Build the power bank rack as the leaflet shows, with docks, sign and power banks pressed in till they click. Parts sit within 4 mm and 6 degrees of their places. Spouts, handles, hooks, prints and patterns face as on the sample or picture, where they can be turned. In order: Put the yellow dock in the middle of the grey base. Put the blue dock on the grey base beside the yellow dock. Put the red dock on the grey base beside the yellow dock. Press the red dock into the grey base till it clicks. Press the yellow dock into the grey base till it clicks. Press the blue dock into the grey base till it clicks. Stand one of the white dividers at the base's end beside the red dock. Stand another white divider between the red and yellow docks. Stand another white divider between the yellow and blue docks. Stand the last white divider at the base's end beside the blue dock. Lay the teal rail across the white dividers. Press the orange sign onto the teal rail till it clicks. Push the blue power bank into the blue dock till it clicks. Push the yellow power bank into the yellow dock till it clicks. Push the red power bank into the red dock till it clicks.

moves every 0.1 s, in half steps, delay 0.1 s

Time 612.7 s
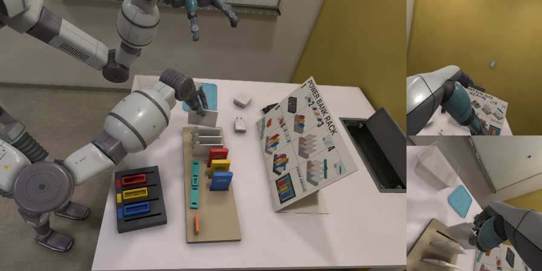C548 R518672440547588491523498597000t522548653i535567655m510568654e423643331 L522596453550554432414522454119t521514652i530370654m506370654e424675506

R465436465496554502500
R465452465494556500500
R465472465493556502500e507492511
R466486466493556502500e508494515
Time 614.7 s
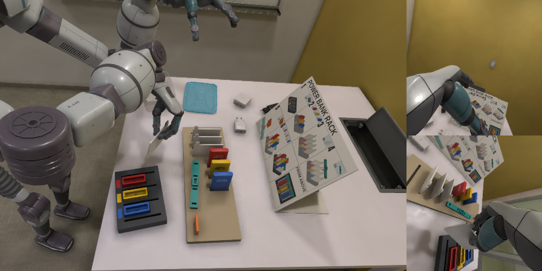C548 R480669399463584461584513447000t522548653i535567655m510568654e435597330 L522596453550554432414522454119t521514652i530370654m506370654e423675506

R466538453503556508500e496484483
R466542453503556508500e493490478
R465544455502556507500e490488475
R465546457503554505500e491482477
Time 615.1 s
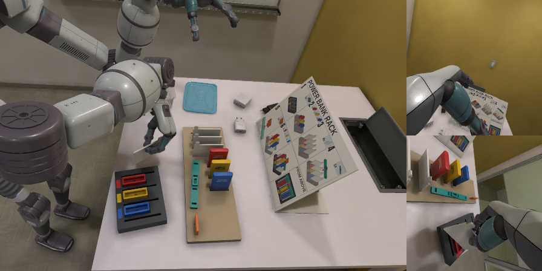C548 R472677390448583481556517419000t522548653i535567655m510568654e434594326 L522596453550554432414522454119t521514652i530370654m506370654e424675506

R468546460503548505500e491476477
R476544469502536504500t505527489e495478488
R487538484502520504500e500480500
R495522493502510501500e503486505
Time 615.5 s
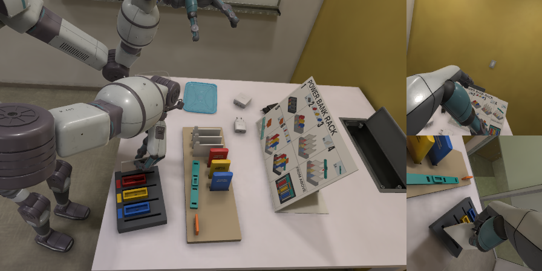C548 R466686383443582499528519406000t522548653i535567655m510568654e433589323 L522596453550554432414522454119t521514652i530370654m506370654e424675506

R498510499
hold
hold
R500506500499500502500e502496510
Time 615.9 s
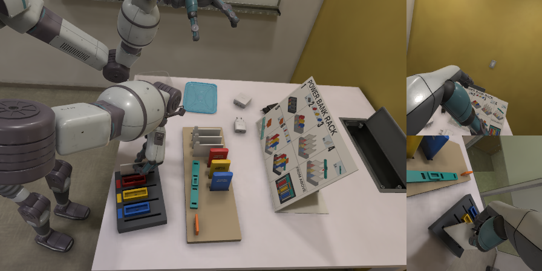C548 R466688383442582501526520405000t522548653i535567655m510568654e433589323 L522596453550554432414522454119t521514652i530370654m506370654e424675506

R502508501e507490516
R503508503499502502500e507484516
R500510500e505486512
R503502497
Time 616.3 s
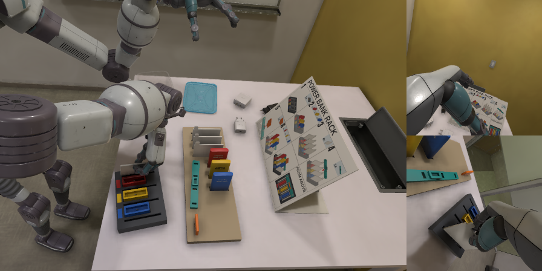C548 R466690383441581501525519405000t522548653i535567655m510568654e434586326 L522596453550554433414522454119t521514652i530370654m506370654e424675506

R502502494
R501504493
R502502494
hold
